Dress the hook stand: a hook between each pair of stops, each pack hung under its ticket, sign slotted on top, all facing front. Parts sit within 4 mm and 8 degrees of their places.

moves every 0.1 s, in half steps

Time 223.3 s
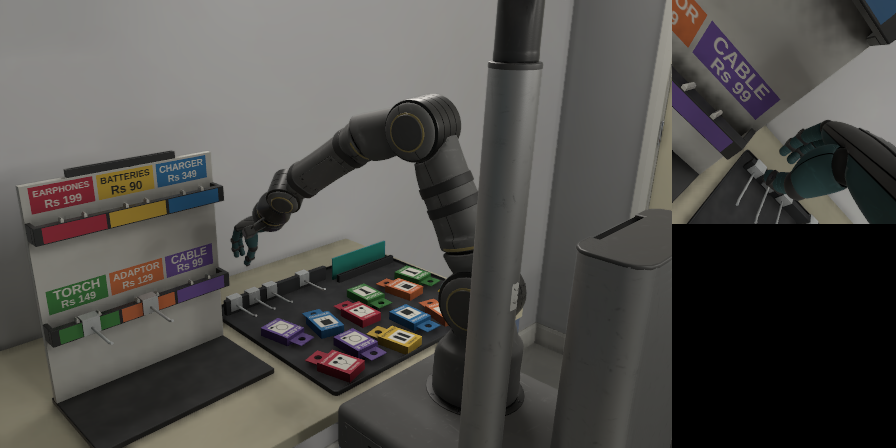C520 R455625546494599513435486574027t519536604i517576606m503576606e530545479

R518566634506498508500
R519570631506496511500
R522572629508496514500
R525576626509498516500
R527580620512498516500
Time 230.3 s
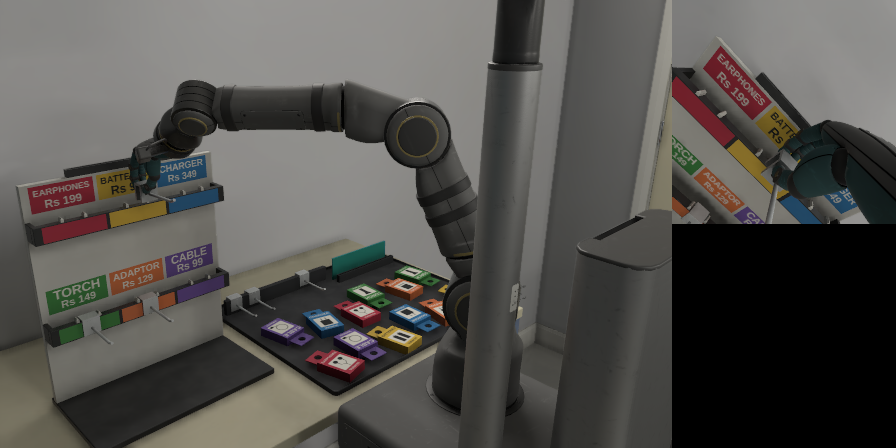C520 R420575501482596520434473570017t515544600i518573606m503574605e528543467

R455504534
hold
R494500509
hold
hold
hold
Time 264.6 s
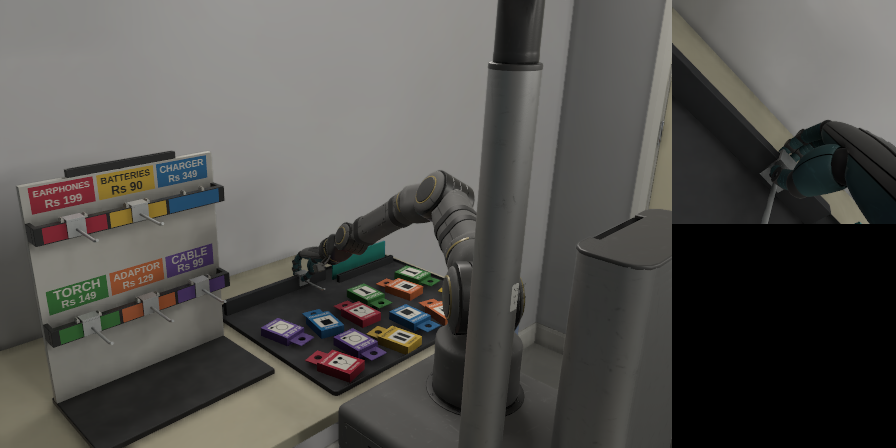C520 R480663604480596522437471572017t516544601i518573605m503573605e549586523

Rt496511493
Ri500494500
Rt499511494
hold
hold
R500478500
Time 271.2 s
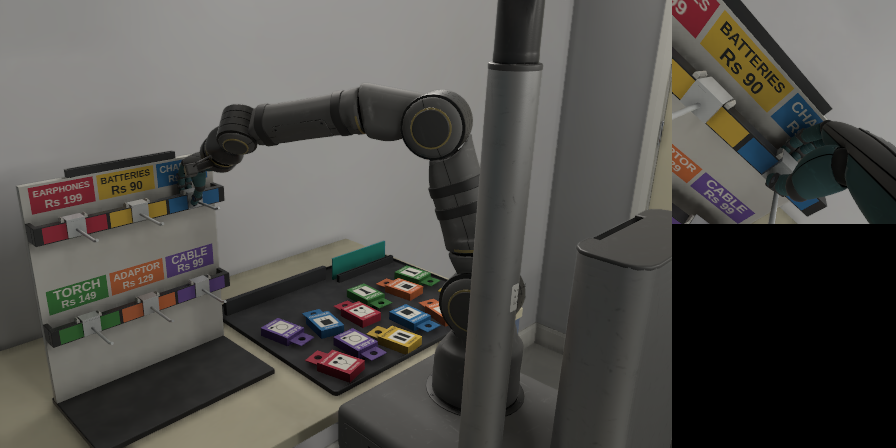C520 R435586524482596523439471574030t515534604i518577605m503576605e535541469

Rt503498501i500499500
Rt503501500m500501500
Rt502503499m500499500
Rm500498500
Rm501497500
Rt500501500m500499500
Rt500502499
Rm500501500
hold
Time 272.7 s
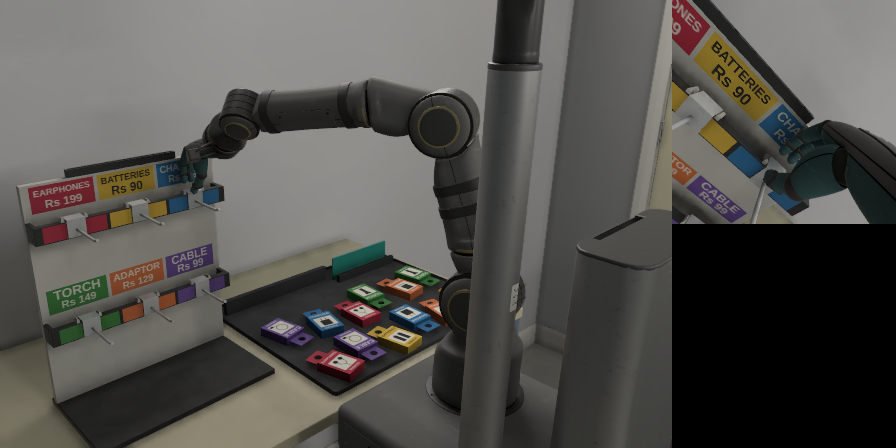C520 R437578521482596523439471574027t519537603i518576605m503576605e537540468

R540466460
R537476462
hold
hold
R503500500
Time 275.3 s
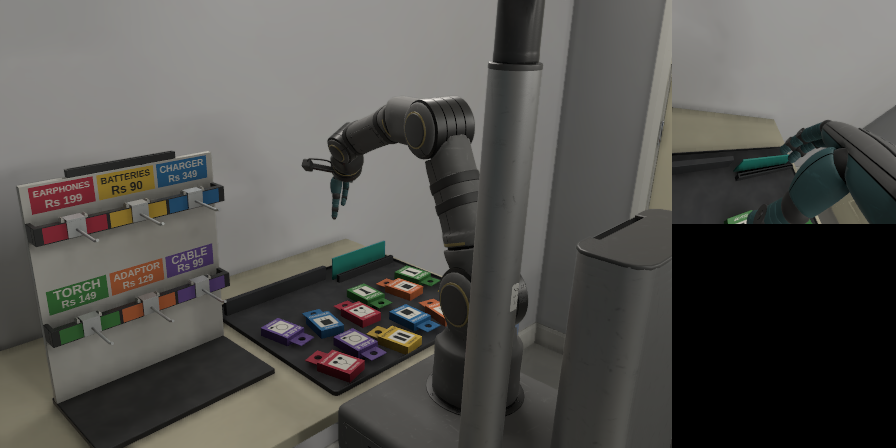C520 R502612589487599511517492598065t512500605i518578605m503578605e539547489

R602576576495532504500
R603578573496532505500
R603578570496532505500
R605580566496534505500
R605582563496532505500
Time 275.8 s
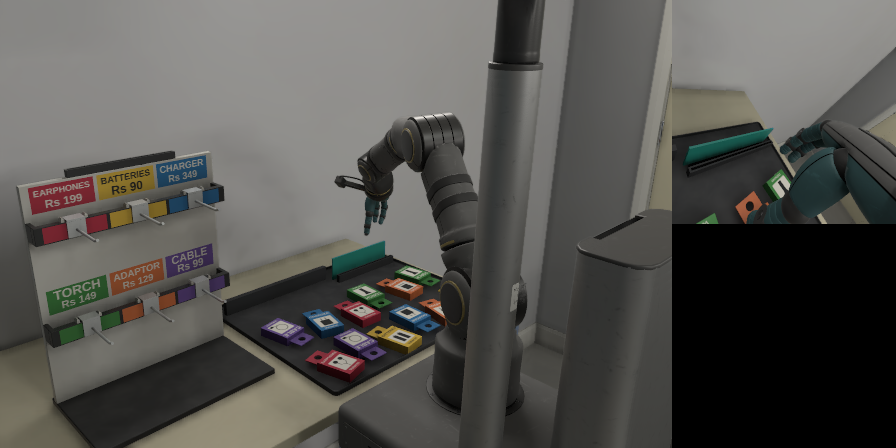C520 R523628604486599510539496592065t512500605i518578605m503578605e539556502

R606584561499532506500
R606586558499532506500
R603588553499532506500
R596592548499530506500
R574594535501524504500
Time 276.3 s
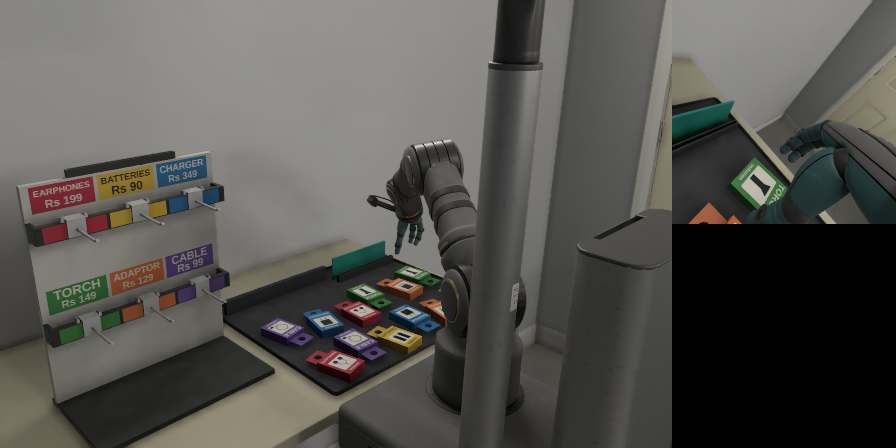C520 R545646616484598511559500581065t512500605i518578605m503578605e542570515

R548588521502516503500
R522562509
R508532504
hold
hold
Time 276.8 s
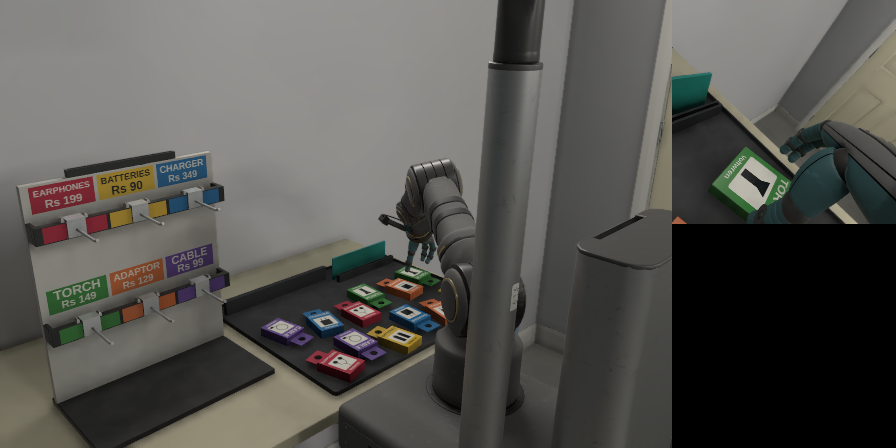C520 R551658618484598513565500576065t512500605i518578605m503578605e543578520

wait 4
R499500498
hold
hold
R499498498
hold
hold
hold
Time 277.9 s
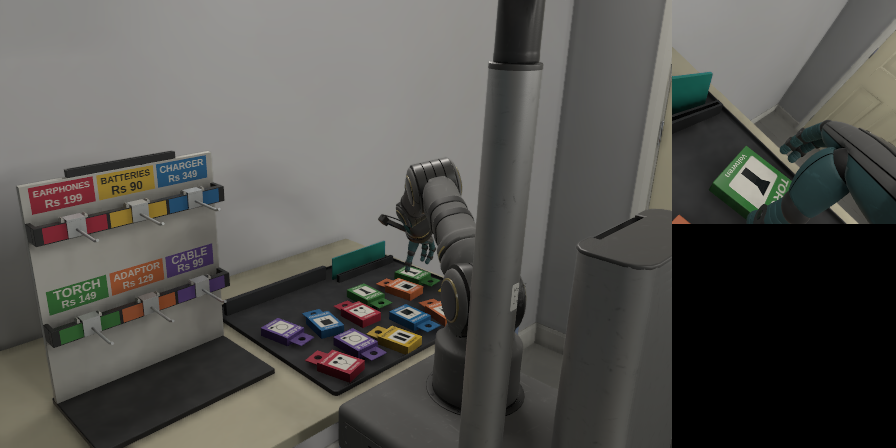C520 R551658618484598514565500576065t512500605i518578605m503578605e543578519

R498516501
R497532502
R496546501
R496546501
R497534500
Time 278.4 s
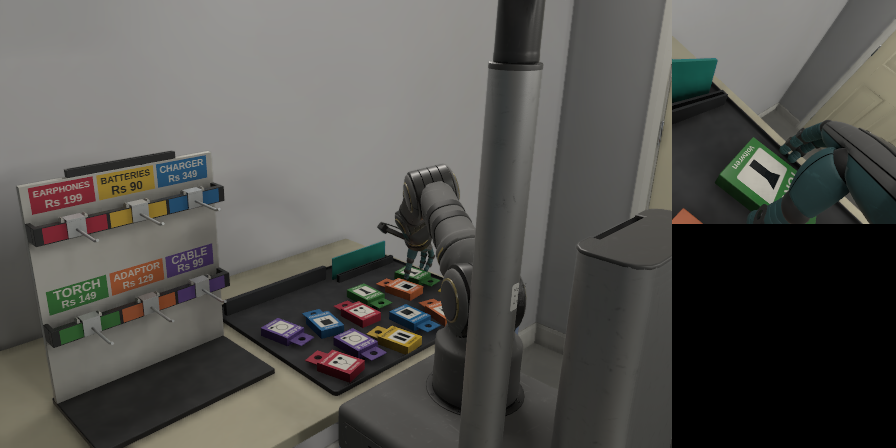C520 R550664618484598513565500576065t512500605i518578605m503578605e542582521

hold
hold
hold
hold
Rt500503500i500495500m500495500
hold
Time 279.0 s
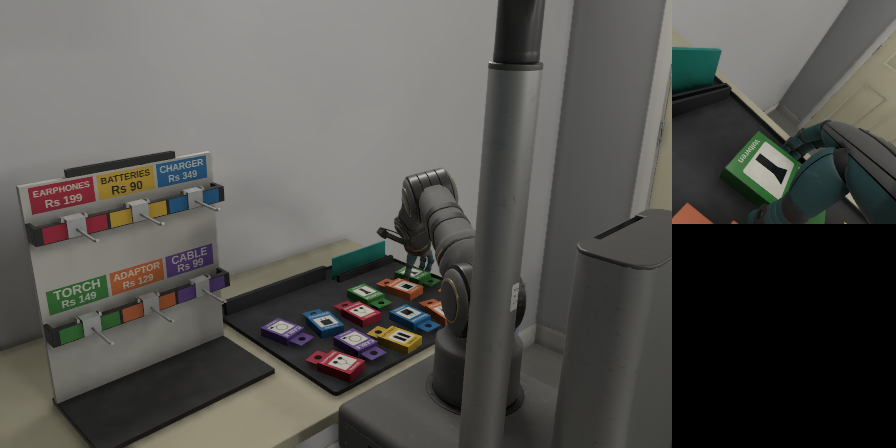C520 R550666618484598514565500576062t512502605i518576605m503576605e542583521

Rt500503500m500495500
Rt500503500i500495500m500495500
Rt500503500i500495500m500495500
Rt500503500i500495500m500495500
Rt500499500i499500500m500495500
Rt500504500i500498500m500499500
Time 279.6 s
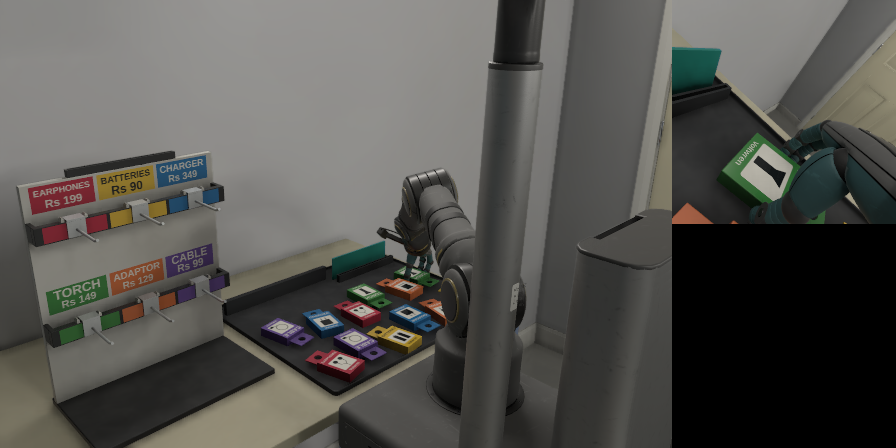C520 R550666618484598514565500576054t513503605i518570605m503569606e542583521

Rt500510500i500495500m500498499
Rt501516499i500491499m500497499
R500484500t501514499
R499458498t501514499i499490499m500494499e511472492
R490438493502492499500
R474436479503480498500
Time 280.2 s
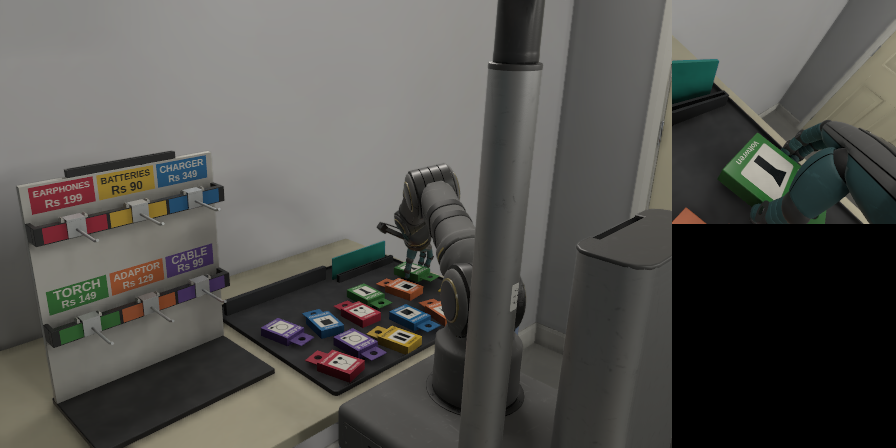C520 R550661618484598514564500577051t513506605i517569605m503569605e543580520

R459448466505466496500
R446464455505456496500
R441476449506452495500
R438484444509450496500
R436488438509452496500
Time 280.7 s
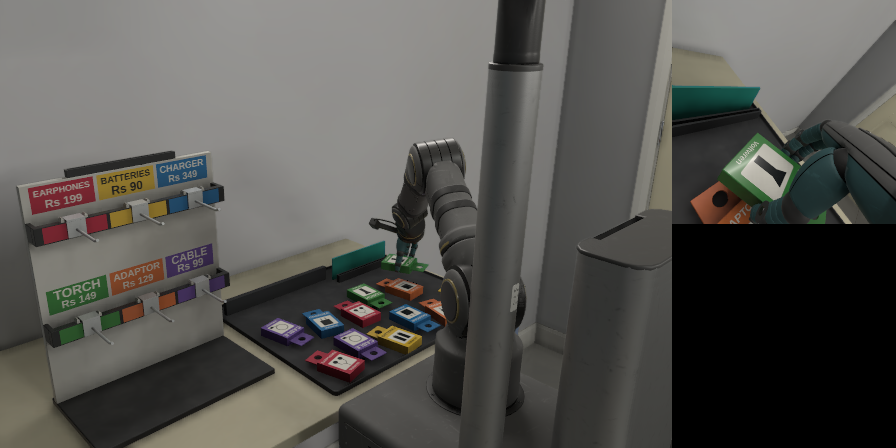C520 R540654610483598513539494592051t513506605i517569605m503569605e543567513

R435488437509452496500
R434488432509452496500
R433490431509450496500
R432490426509450496500
R431492425509452496500
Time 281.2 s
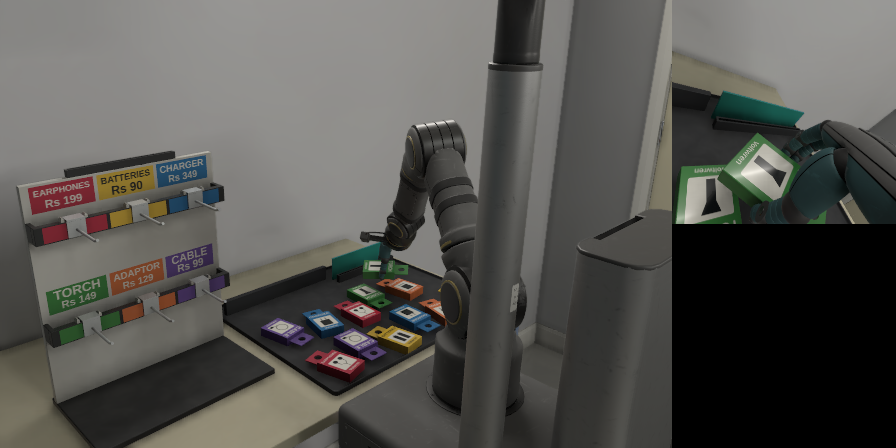C520 R526651596482597515505486599051t513506605i517569605m503569605e541558505

R428492421511452494500
R425492417511452494500
R422494413512452493500
R421494412512452493500e474476459
R419496409514454492500
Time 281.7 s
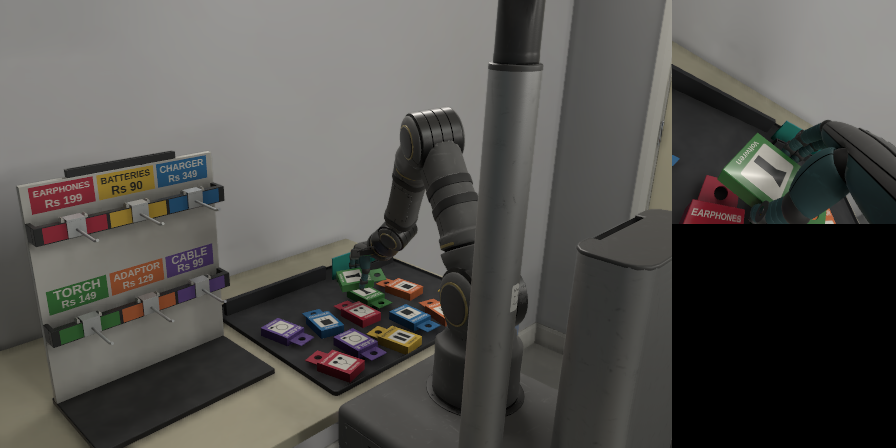C520 R510650578481597517471478593051t513506605i517569605m503569605e537552496

R419496406516454491500t500514499
R418498404517454490500
R418498401517454490500
R416500398519456488500
R416502395520456490500
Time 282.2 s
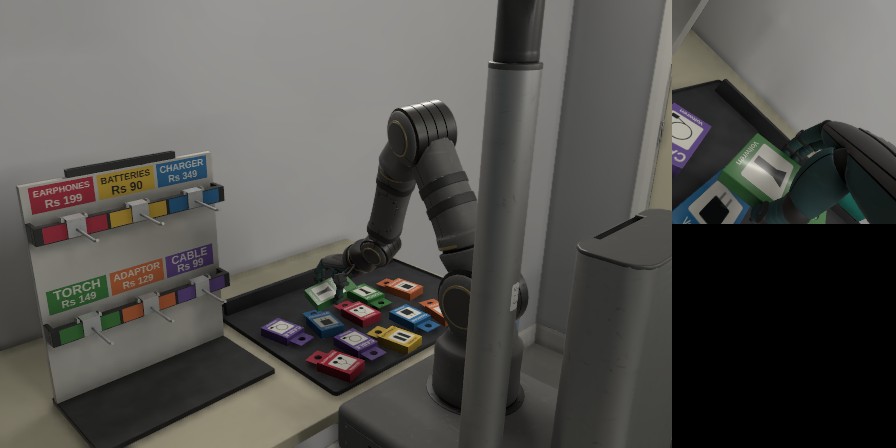C520 R493649559482596523441471575051t512506604i517569605m503569605e532548487

R417504393522456489500
R419506393522458489500
R421506392524458489500
R423506391524458489500
R424506389524458489500
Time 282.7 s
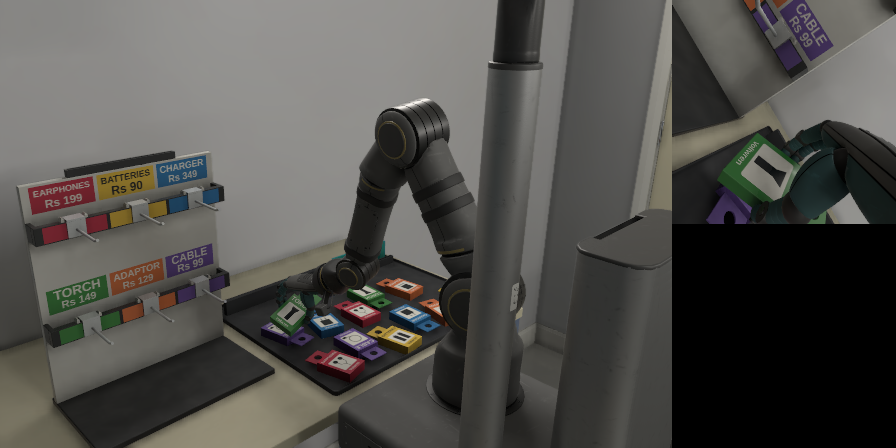C520 R476650536481592533419466548051t512506604i517569605m503569605e527546479

R426506388526460488500
R429506389527460490500
R431506389528460491500
R434504392530460493500
R437502397532462493500
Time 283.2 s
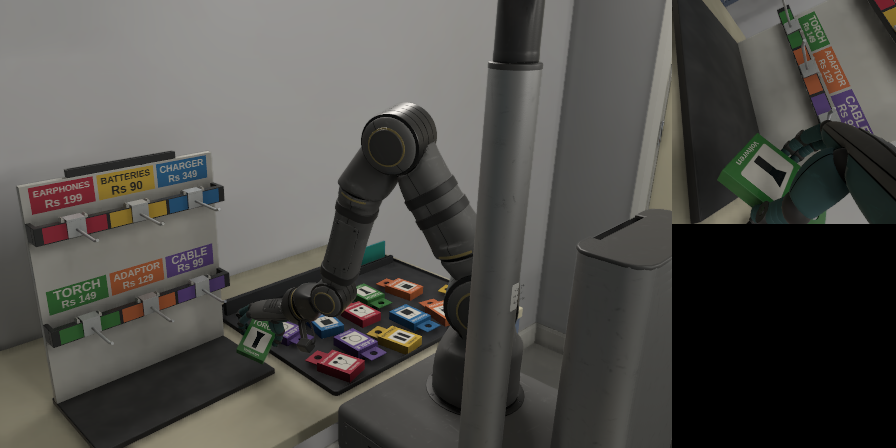C520 R461651514477586545407466516051t512506604i517569605m503569605e522547471

R439500403534464495500
R441498409535466496500
R441494415536466498500
R441492419537468500500e472516453
R442492423538468501500
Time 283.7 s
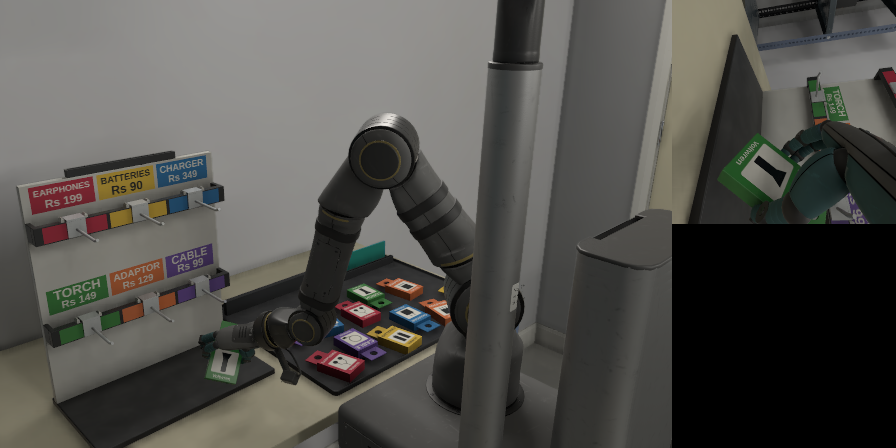C520 R448651495466574559406469484051t512506604i517569605m503569605e516550462

R443490428538470501500
R443488431541470502500
R442486436541472502500
R439484439542472503500
R439484443541474502500
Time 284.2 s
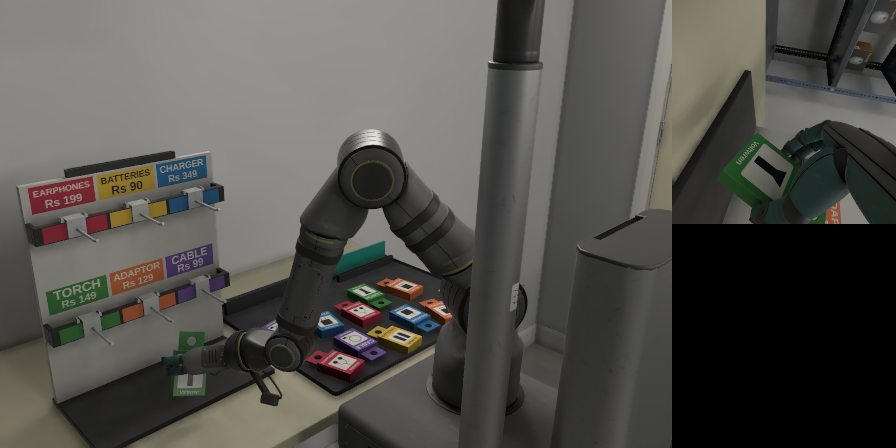C520 R436648480452554569412477457051t512506604i517569605m503569605e511554454

R438484444542474503500
R439484449542474503500
R437484453544474505500
R436484458542476503500
R434486475538480504500
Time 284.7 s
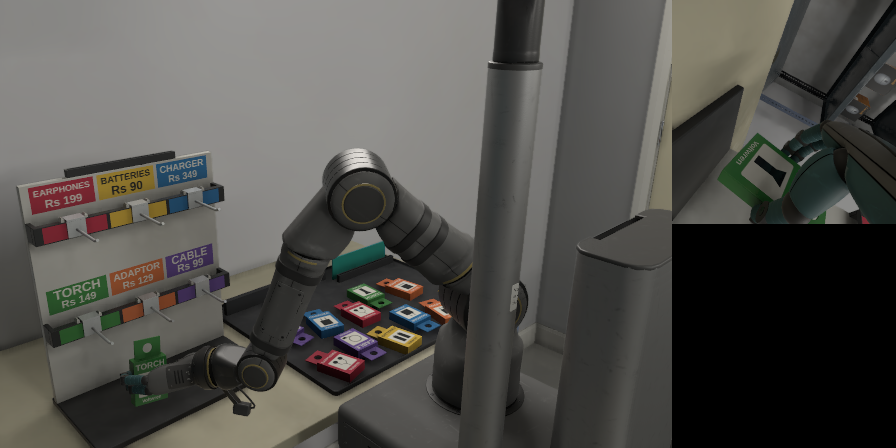C520 R422644470438531572423492437051t512506604i517569605m503569605e507559447

R431492505527484502500
R442496523517490502500t499514499i500491499
R464498525
hold
hold
